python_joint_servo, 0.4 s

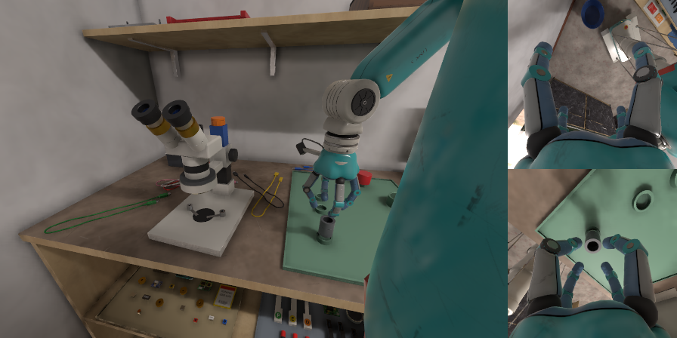R joints 72 109 -117 139 -114 48 18, 210 -446 106, 0 -1 -100, -85 -53 0, 44, tips 0 -29 123, 29 0 123, 0 29 123, -29 0 123. L joints 99 76 -57 103 -60 116 -16, 373 302 486, -5 0 -100, 28 -96 -2, 126, tips 0 73 123, 73 0 123, 0 -73 123, -73 0 123. Torso joints 535. Base. Head -53 24. Camera 132 -74 343, 55 -73 -41, -80 -61 0
right.servo_j([1.264, 1.899, -2.043, 2.418, -1.994, 0.840, 0.305])
right.gripper.move(0.044)
right.move_thumb(0.000, -0.029, 0.123)
right.move_index(0.029, 0.000, 0.123)
right.move_middle(0.000, 0.029, 0.123)
right.move_ring(-0.029, 0.000, 0.123)
left.servo_j([1.724, 1.320, -0.990, 1.793, -1.047, 2.017, -0.274])
left.gripper.move(0.126)
left.move_thumb(0.000, 0.073, 0.123)
left.move_index(0.073, 0.000, 0.123)
left.move_middle(0.000, -0.073, 0.123)
left.move_ring(-0.073, 0.000, 0.123)
torso.move(0.535)
base.move(0.000, 0.000, 0.000)
head.move(-0.919, 0.420)

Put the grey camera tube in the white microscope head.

right.servo_j([1.208, 1.858, -2.069, 2.390, -2.068, 0.772, 0.358])
right.gripper.move(0.045)
left.servo_j([1.724, 1.321, -0.990, 1.794, -1.047, 2.017, -0.274])
